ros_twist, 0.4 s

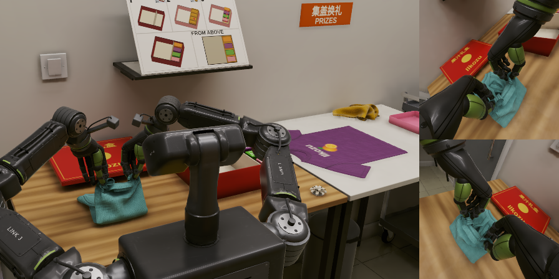R 517 -50 114, -23 14 -96, 88 45 -14, 1, tips 16 44 121, 21 59 124, 4 60 124, -12 57 122, -28 58 109. L 517 41 118, -23 -14 -96, -88 45 14, 0, tips 16 -43 123, 22 -57 126, 4 -54 124, -13 -51 122, -27 -52 110. Base. Camera -659 384 731, 80 -46 -37, -49 -87 4

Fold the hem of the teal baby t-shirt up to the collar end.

right_twist: {linear: {x: 0.078, y: 0.001, z: -0.016}, angular: {x: -0.01, y: 0.10, z: 0.00}}
right_gripper: {position: 0.000}
right_thumb: {thumb_x: 0.000, thumb_y: 0.000, thumb_z: 0.000}
right_index: {index_x: 0.000, index_y: 0.000, index_z: 0.000}
right_middle: {middle_x: 0.000, middle_y: 0.000, middle_z: 0.000}
right_ring: {ring_x: 0.000, ring_y: 0.000, ring_z: 0.000}
right_little: {little_x: 0.000, little_y: 0.000, little_z: 0.000}
left_twist: {linear: {x: 0.078, y: 0.000, z: -0.016}, angular: {x: 0.01, y: 0.08, z: 0.00}}
left_gripper: {position: 0.000}
left_thumb: {thumb_x: 0.000, thumb_y: 0.000, thumb_z: 0.000}
left_index: {index_x: 0.000, index_y: 0.000, index_z: 0.000}
left_middle: {middle_x: 0.000, middle_y: 0.000, middle_z: 0.000}
left_ring: {ring_x: 0.000, ring_y: 0.000, ring_z: 0.000}
left_little: {little_x: 0.000, little_y: 0.000, little_z: 0.000}
cmd_vel: {linear: {x: 0.000, y: 0.000}, angular: {z: 0.000}}
